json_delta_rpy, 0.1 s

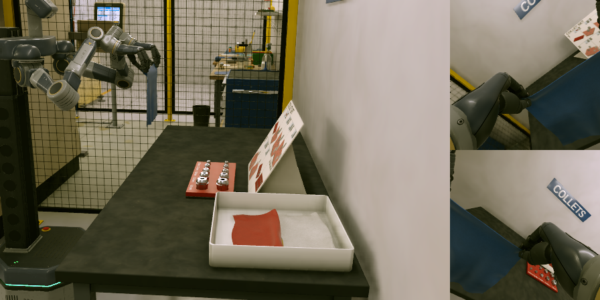R 568 -186 336, 47 3 -88, 88 4 47, 0, tips 14 40 125, 21 51 126, 4 50 125, -12 47 121, -27 49 110. L 573 31 336, 47 -4 -88, -88 8 -47, 0, tips 16 -42 125, 23 -53 127, 5 -50 125, -13 -47 122, -28 -49 109. Base. Camera 957 -2171 554, -2 96 -27, 100 3 2

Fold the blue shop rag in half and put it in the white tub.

{"right": {"position": {"x": 0.2, "y": -0.3, "z": -0.1}}, "left": {"position": {"x": 0.1, "y": -0.6, "z": 0.0}}, "base": {"forward": 3.2, "left": -11.9, "turn_left": 0.0}}
